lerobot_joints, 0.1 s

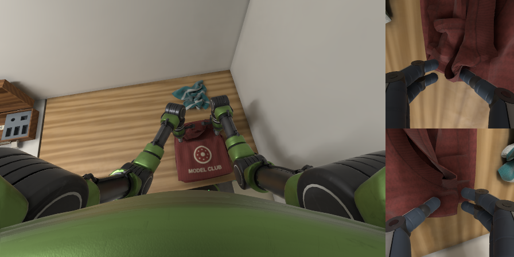R joints -13 9 71 2 -105 4, 486 -125 89, 25 4 -97, 95 16 26, 31, tips 0 -23 143, 12 25 145, -12 24 145. L joints -21 5 76 13 -102 31, 446 76 90, 26 4 -97, -95 -16 -26, 31, tips 0 23 143, 12 -25 145, -12 -25 145. Torso joints 845. Base. Head 0 68. Camera 91 0 1026, 37 0 -93, 0 -100 0
{"right_j1.pos": -13.2, "right_j2.pos": 9.0, "right_j3.pos": 70.5, "right_j4.pos": 1.8, "right_j5.pos": -104.5, "right_j6.pos": 3.8, "right_grip.pos": 24, "right_thumb_x.pos": 0.0, "right_thumb_y.pos": -23.2, "right_thumb_z.pos": 143.4, "right_index_x.pos": 11.5, "right_index_y.pos": 25.2, "right_index_z.pos": 145.3, "right_middle_x.pos": -11.5, "right_middle_y.pos": 24.4, "right_middle_z.pos": 145.4, "left_j1.pos": -21.0, "left_j2.pos": 4.8, "left_j3.pos": 76.1, "left_j4.pos": 12.6, "left_j5.pos": -102.3, "left_j6.pos": 30.9, "left_grip.pos": 25, "left_thumb_x.pos": 0.0, "left_thumb_y.pos": 23.3, "left_thumb_z.pos": 143.3, "left_index_x.pos": 11.5, "left_index_y.pos": -24.9, "left_index_z.pos": 145.5, "left_middle_x.pos": -11.5, "left_middle_y.pos": -25.0, "left_middle_z.pos": 145.4, "t1.pos": 845.2, "forward.pos": 0.0, "left.pos": 0.0, "turn_left.pos": 0.0, "pan.pos": -0.1, "tilt.pos": 67.9}

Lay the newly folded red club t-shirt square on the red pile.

{"right_j1.pos": -12.8, "right_j2.pos": 14.8, "right_j3.pos": 61.4, "right_j4.pos": 2.2, "right_j5.pos": -108.4, "right_j6.pos": 3.4, "right_grip.pos": 33, "right_thumb_x.pos": 0.0, "right_thumb_y.pos": -29.8, "right_thumb_z.pos": 144.9, "right_index_x.pos": 11.5, "right_index_y.pos": 29.5, "right_index_z.pos": 147.2, "right_middle_x.pos": -11.5, "right_middle_y.pos": 29.7, "right_middle_z.pos": 146.3, "left_j1.pos": -18.9, "left_j2.pos": 9.2, "left_j3.pos": 69.3, "left_j4.pos": 15.5, "left_j5.pos": -106.7, "left_j6.pos": 29.1, "left_grip.pos": 32, "left_thumb_x.pos": 0.0, "left_thumb_y.pos": 30.3, "left_thumb_z.pos": 145.3, "left_index_x.pos": 11.5, "left_index_y.pos": -28.9, "left_index_z.pos": 146.5, "left_middle_x.pos": -11.5, "left_middle_y.pos": -29.0, "left_middle_z.pos": 146.4, "t1.pos": 845.2, "forward.pos": 0.0, "left.pos": 0.0, "turn_left.pos": 0.0, "pan.pos": -0.2, "tilt.pos": 67.9}
